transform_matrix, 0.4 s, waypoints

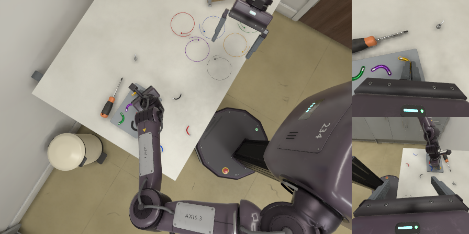R 390 -116 320, -12 73 -67, 97 23 9, 110. L 598 163 25, 56 -10 -82, -18 -98 0, 4. Camera 353 214 940, 6 -7 -100, -78 -62 0
right matrix: -0.220 0.969 -0.116 0.390 0.639 0.233 0.733 -0.116 0.737 0.087 -0.670 0.320; gripper: 0.110
left matrix: 0.806 -0.185 0.562 0.598 -0.153 -0.983 -0.104 0.163 0.572 -0.002 -0.820 0.025; gripper: 0.004

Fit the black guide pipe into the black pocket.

left matrix: 0.808 -0.186 0.559 0.598 -0.154 -0.983 -0.104 0.163 0.568 -0.002 -0.823 0.025; gripper: 0.020
